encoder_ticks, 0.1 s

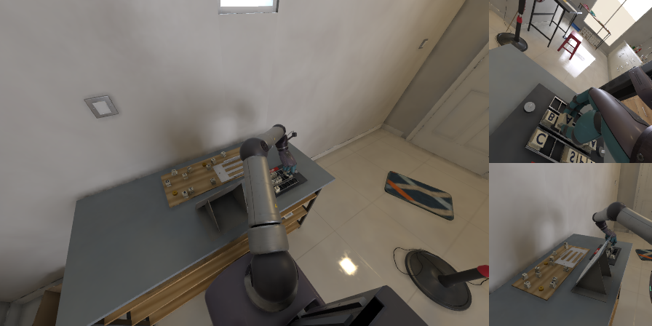R joints 24 73 -43 48 13 93 128, 434 -430 827, 0 0 -100, -100 0 0, 17, tips 15 29 124, 24 61 126, 7 62 125, -10 43 56, -22 42 51. Torso joints 628. Base. Head -31 44. Camera 13 110 1517, 61 -36 -70, -51 -86 0
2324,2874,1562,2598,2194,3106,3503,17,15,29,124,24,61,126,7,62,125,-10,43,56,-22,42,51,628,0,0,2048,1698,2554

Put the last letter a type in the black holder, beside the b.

2340,2888,1570,2574,2203,3127,3506,3,17,42,121,23,54,124,6,55,123,-10,43,56,-22,42,51,628,0,0,2048,1698,2554
